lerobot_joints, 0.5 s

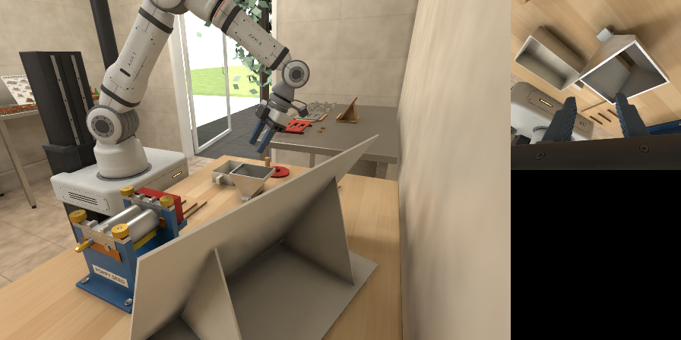R joints -20 29 100 -3 80 -29, 470 141 1000, -43 -21 -88, 73 -66 -21, 46. Torso joints 498. Base. Camera 786 -554 1245, -39 83 -39, 91 41 -2
{"j1.pos": -20.2, "j2.pos": 29.3, "j3.pos": 99.6, "j4.pos": -2.5, "j5.pos": 79.8, "j6.pos": -29.4, "grip.pos": 42, "t1.pos": 497.6, "forward.pos": 0.0, "left.pos": 0.0, "turn_left.pos": 0.0}

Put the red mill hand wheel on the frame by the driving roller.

{"j1.pos": -31.2, "j2.pos": 49.3, "j3.pos": 75.1, "j4.pos": -1.1, "j5.pos": 98.1, "j6.pos": -5.2, "grip.pos": 42, "t1.pos": 497.6, "forward.pos": 0.0, "left.pos": 0.0, "turn_left.pos": 0.0}
